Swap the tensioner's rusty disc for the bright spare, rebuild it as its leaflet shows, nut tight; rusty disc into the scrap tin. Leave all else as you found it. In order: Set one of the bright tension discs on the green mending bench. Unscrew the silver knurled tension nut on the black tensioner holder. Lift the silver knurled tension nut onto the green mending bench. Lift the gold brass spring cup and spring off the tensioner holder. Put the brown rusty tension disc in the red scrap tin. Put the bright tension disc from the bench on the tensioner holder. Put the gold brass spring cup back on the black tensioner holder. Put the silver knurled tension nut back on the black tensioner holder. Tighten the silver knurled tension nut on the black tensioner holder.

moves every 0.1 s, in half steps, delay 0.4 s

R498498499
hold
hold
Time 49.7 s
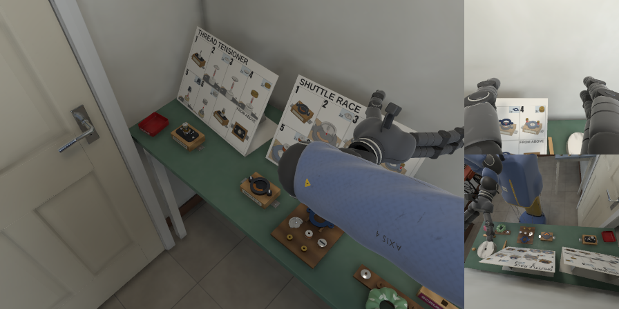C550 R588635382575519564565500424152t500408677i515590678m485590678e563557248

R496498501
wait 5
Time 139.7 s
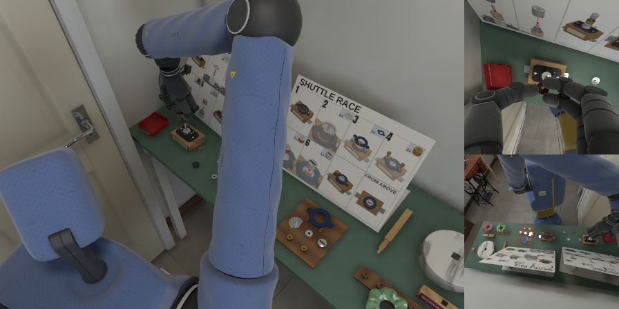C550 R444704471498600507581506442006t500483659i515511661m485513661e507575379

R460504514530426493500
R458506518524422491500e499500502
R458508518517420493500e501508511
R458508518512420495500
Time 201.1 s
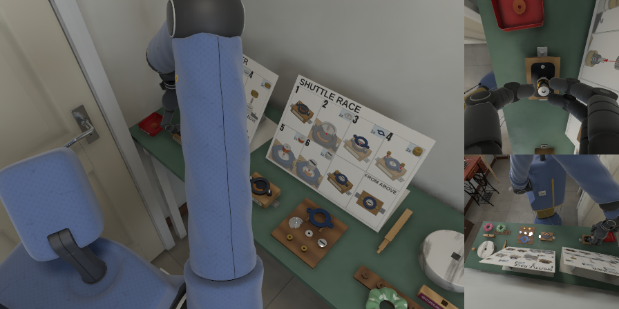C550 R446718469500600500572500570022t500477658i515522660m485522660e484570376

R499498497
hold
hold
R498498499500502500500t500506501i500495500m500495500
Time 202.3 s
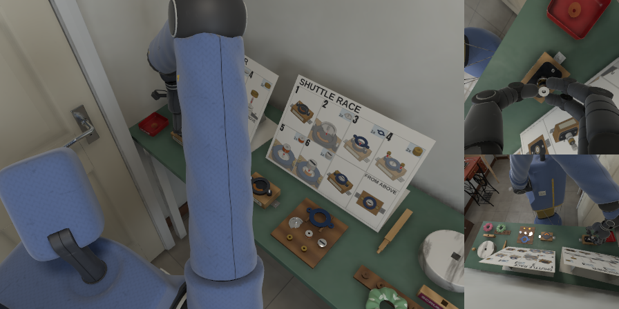C550 R446718468500600500516500599010t500484659i515516660m485516660e486570376

R496498499501594498500t500506497i500499498m500496498
R496496501502604501500i500498498m500495498
R497496501502606501500i500497498
R499496502500606500500
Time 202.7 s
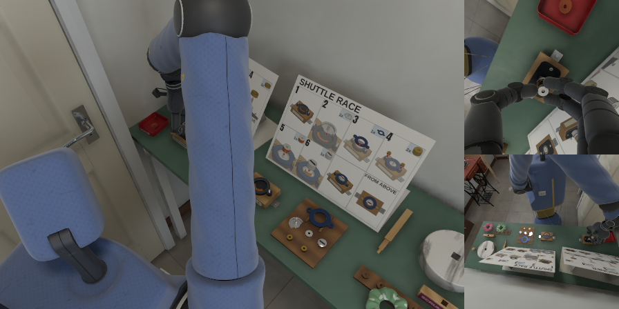C550 R446718469500600500532500595008t500482659i515512661m485515660e488570377

R499496504500608500500i500496498
R499496502500606500500
R499496502500606500500
R499496502500606500500e532534525
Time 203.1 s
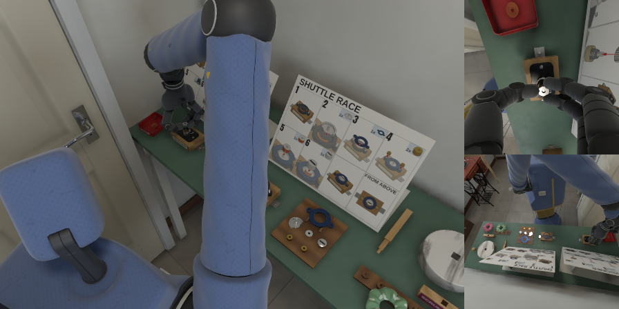C550 R446718469500600500588500547006t500484658i515512660m485513660e499575382

R502496501501602498500
R502496501501602498500
R502496501500602500500
R503498499500600500500e531536522
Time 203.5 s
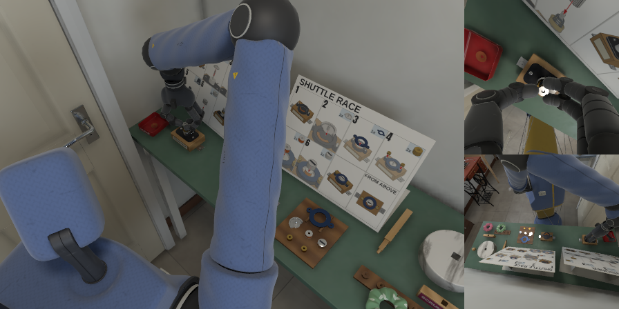C550 R446718470500600500595500468005t500484659i515511659m485513660e510583388

R503498499500602500500
R503496499500602500500
R503496499500602500500e525536521
R503496497500600500500
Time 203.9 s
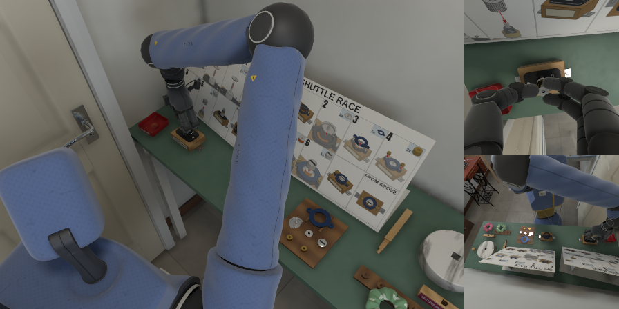C550 R446718470500600500544500410006t500484659i515511659m485513660e517590392

R501496496500598500500
R501498496500598500500e518534516
R499498496500598500500
R499498496500596500500t500504498m500494497
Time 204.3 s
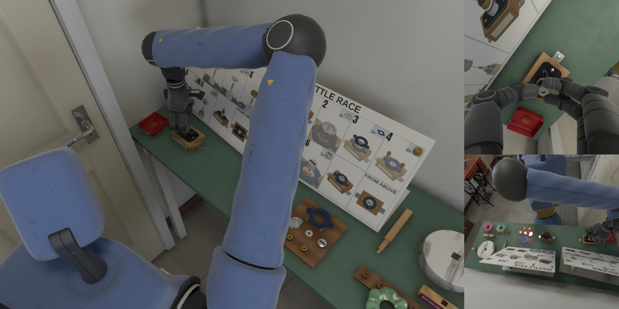C550 R447718470500600500468500405005t500484658i515511659m485514660e524598396

R499498496500596500500e512532516
R497498495500598500500
R497496497500598500500
R497498497500598500500e508530515
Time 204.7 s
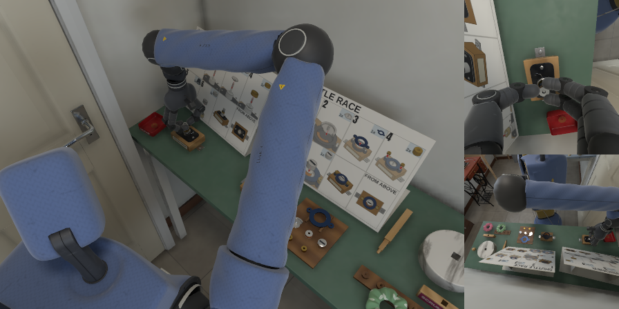C550 R447718470500600500412500452004t500485658i515510659m485515661e529605399

R497498497500596500500
R497496497500598500500
R496496499500594500500e495502503
R496498499500590500500e493488496
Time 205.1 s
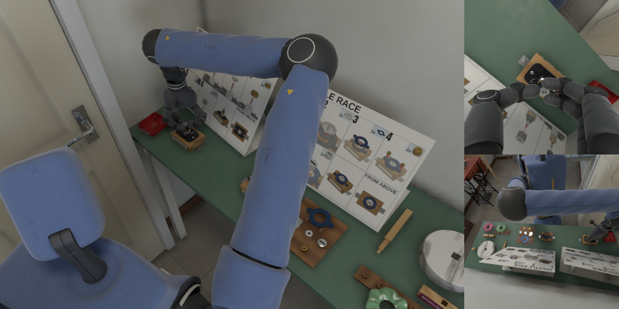C550 R447718469500600500403500524004t500486658i515510659m485515660e532612402

R496496499500588500500
R498496499499592502500e505522510
R498498499500590500500
R498496499500560500500
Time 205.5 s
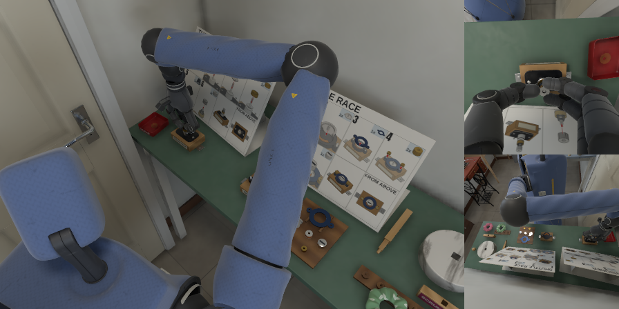C550 R447718468500600500443500582004t500486658i515510659m485514660e533616404

R500496500500522500500
hold
hold
R499498497500500500500
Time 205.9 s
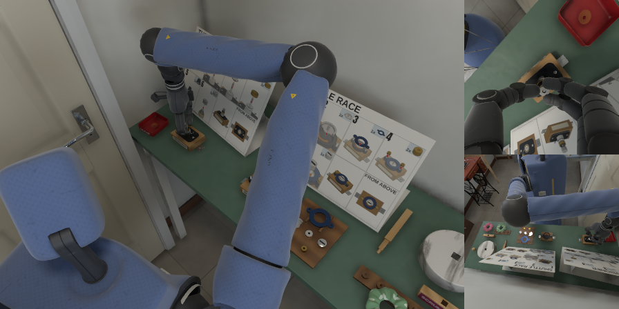C550 R446718468500600500508500600004t500486658i515510659m485514660e533618405

hold
hold
hold
R499498497500500500500
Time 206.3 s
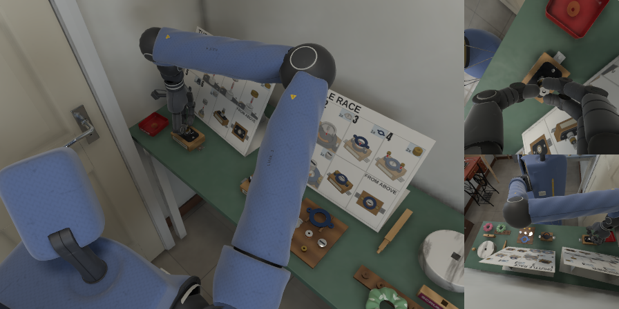C550 R446718468500600500518500598004t500486658i515510659m485514660e533619406

hold
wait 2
R501498498500496500500t500503499m500496499e501494496
R503496499502492501500t500501500i500499500m500499500e501484492
R503496499502488501500t500499500i500501500m500501500e497478489
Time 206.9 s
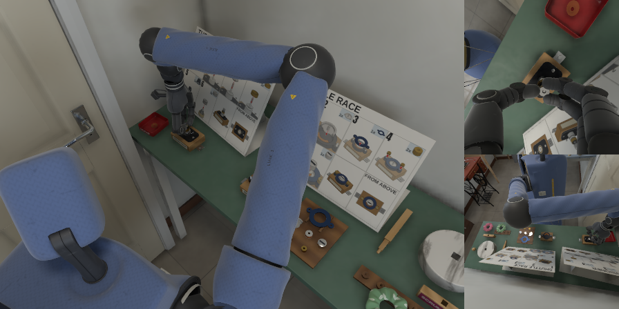C550 R446718468501600499519500598004t500486658i515510659m485514660e533619406

R503498499500486500500t500498500i500502500m500502500
R503498499500476500500t500497499i500504499m500503499
R502498501500462500500t500496500i500504500m500505500
R503498499500436500500t500493500i500510501m500508500
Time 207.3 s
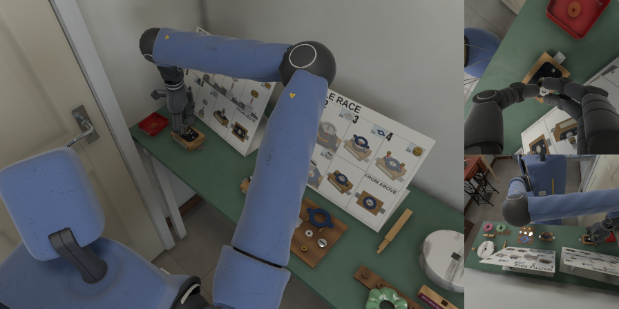C550 R446718468500600500516500599005t500485659i515511659m485514661e533617405

R501498498500412500500t500495500i500510501m500505500
R501498498500404500500i500509501
R500498500500402500500t500499500i500503500e491474489
R499498502500402500500i500499500
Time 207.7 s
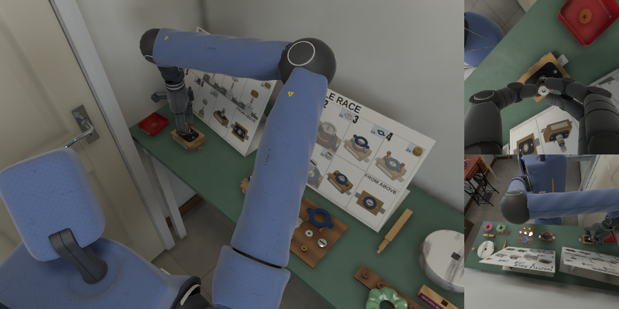C550 R447718469501600500492500600013t500481658i515515659m485518660e532615404

R497496501498402499500e485472489
R499498502498402499500
R499496502500402500500i500499500e483470486
R497498501500402500500
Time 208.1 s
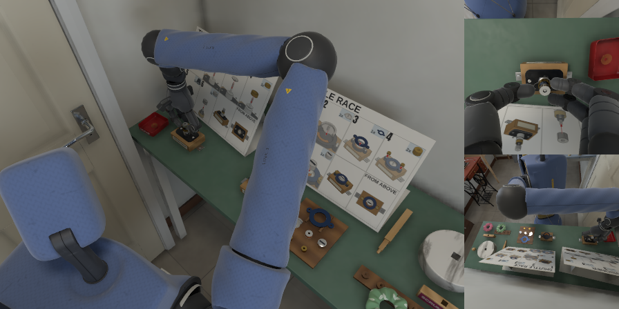C550 R447718469500600500428500570023t500477658i515524660m485522660e531610401

R497498501500402500500e479470487
R497498503500402500500
R497496503500402500500e476468484
R496498501500402500500
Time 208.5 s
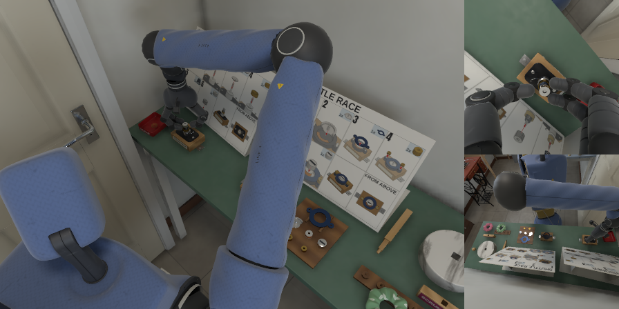C550 R448718469500600500400500502023t500477658i515522660m485522660e527603398

R496498501500400500500
R496498501500398500500e468468483
R496498501500398500500
R494496498500396500500
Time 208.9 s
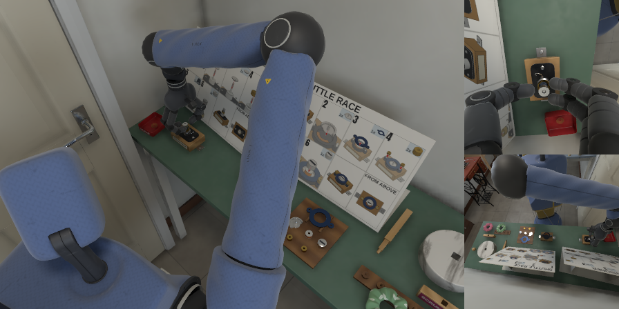C550 R447718470500600500425500433023t500477658i515522660m485522660e522596395

R494498498502396501500e466470481
R496498499502396501500
R496496499500398500500
R494498498500396500500e456472480
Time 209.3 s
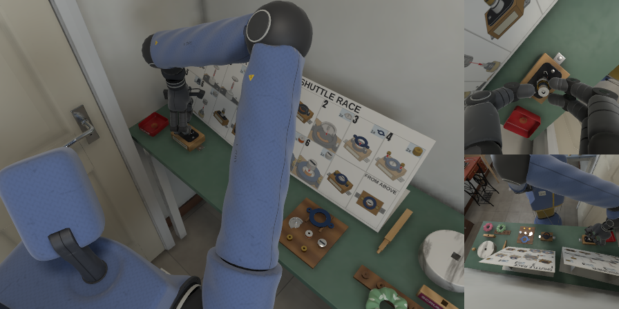C550 R447718470500600499493499400023t500477658i515522660m485522660e515588391

R495498496500394500500
R495496496500392500500
R497498497500392500500
R499500496500394500500e454478481
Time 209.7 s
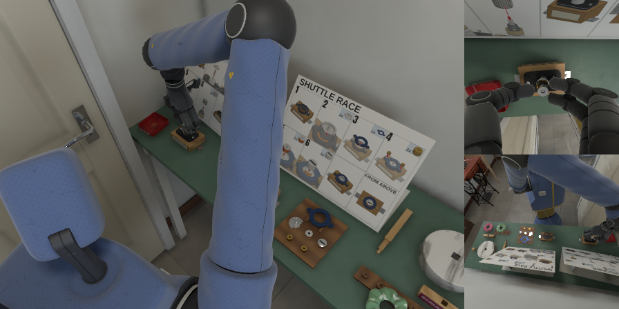C550 R446718470500600500567500426023t500477658i515522660m485522660e507581386

R499498496500392500500
R499496496500392500500
R499498496500398500500
R501498496500408500500e481496494
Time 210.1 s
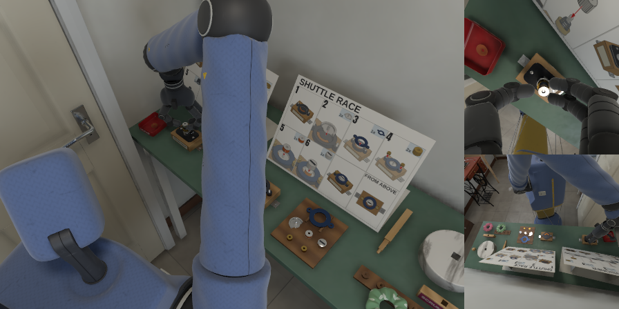C550 R446718470500600500600500498023t500477658i515522660m485522660e496575381

R501498496500416500500e501502503
R503498499500418500500e511504506
R501498498498418499500e503504505
R501498496498430499500e499502504
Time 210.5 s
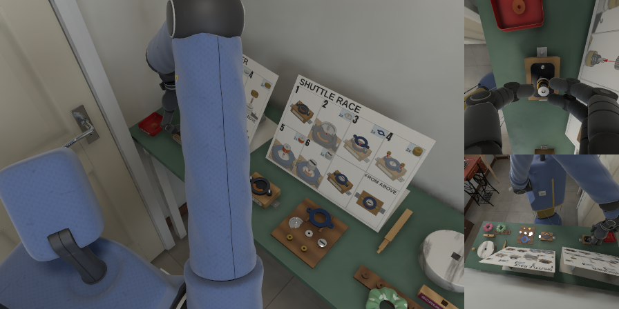C550 R446718469500600500577500564023t500477658i515522660m485522660e485570376

R499496497500464500500
hold
R499498497500500500500
hold
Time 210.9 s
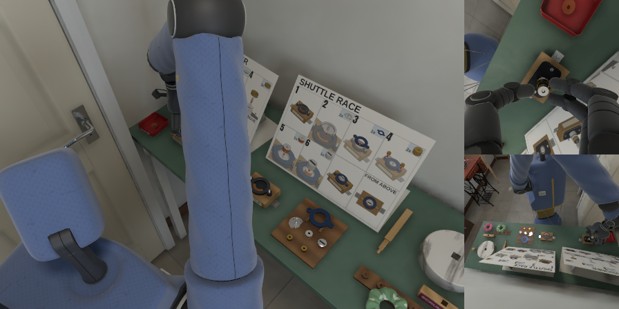C550 R446718469500600500517500599023t500477658i515522660m485522660e485570376

Rt500505500i500495500m500495500
R498500499500502500500
R498500499500504500500i500495500m500495500
R498498499500506500500t500503500i500495500m500495500
R498496499500506500500t500503500i500495500m500495500
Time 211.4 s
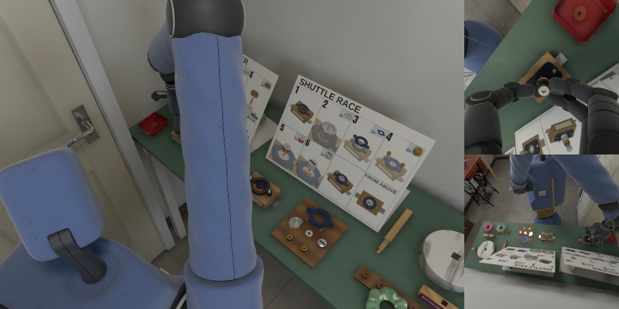C550 R446718468500600500508500600022t500477658i515522660m485522660e485569376

R499498497500506500500t500503500i500495500m500495500
R499498497501512498500t500499500i500495500m500500499
R498498499501524498500t500498500i500495500
R496498499500544500500i500494500
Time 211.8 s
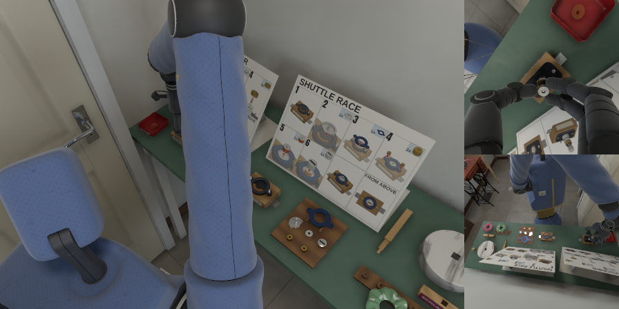C550 R446718469500600500511500599011t500482658i515515660m485516660e485569376

R496498499502576501500t500502500i500499499m500498500
R498500499502600501500t500504498i500498497m500496499
R498498499500608500500t500506497i500498497m500495498
R498498499500610500500i500497498
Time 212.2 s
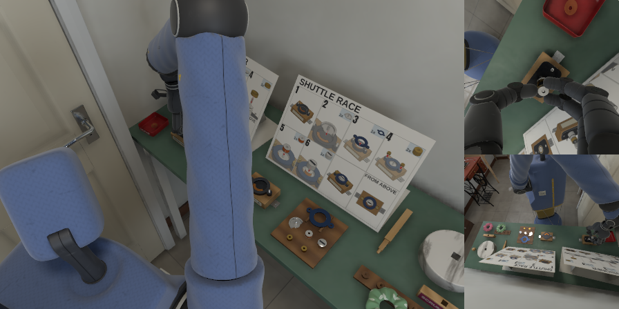C550 R446718469500600500525500597009t500482659i515511661m485515660e486570377

R498496499500610500500m500496499
R498496499502608501500t500504499i500497499m500496499
R498496499502604501500e540532525
R500496500500604500500i500496498
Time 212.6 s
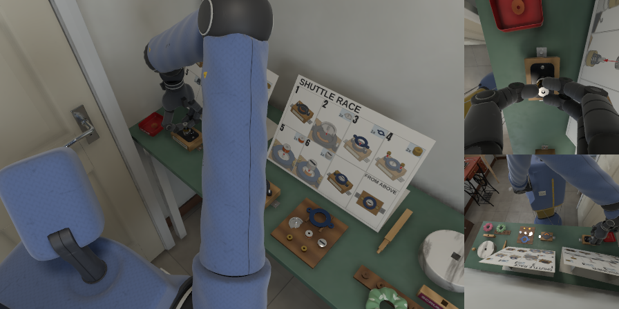C550 R446718469500600500584500555005t500484658i515510660m485513660e496574381

R500498500500604500500
R500498500500604500500
R500496500500604500500e530536524
R500498500501602498500
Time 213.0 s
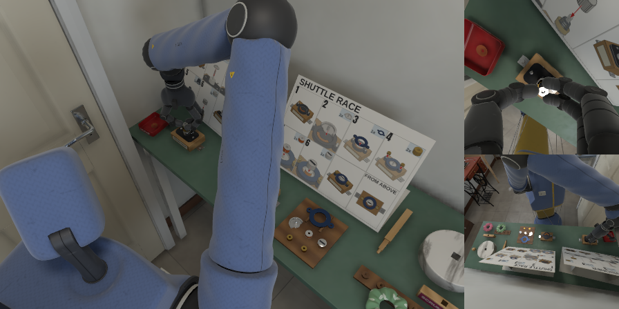C550 R446718470500600500599500487005t500484658i515510660m485513660e507581386

R501496498501602498500t500505498i500497499m500495498
R501498498500604500500
R501498498500602500500e527538521
R501498498500600500500
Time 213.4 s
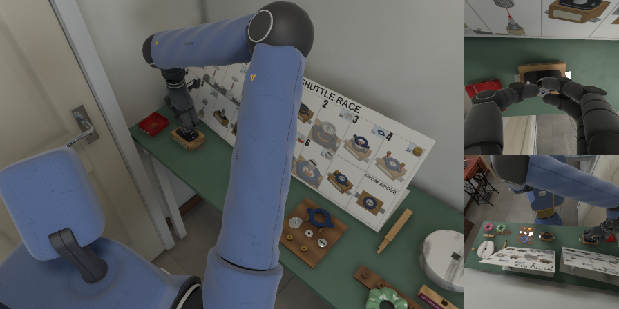C550 R446718470500600500553500415004t500484659i515509660m485513660e515588391

R501498498501598498500
R501496498500598500500e517534518
R501498498500596500500
R501498496500598500500
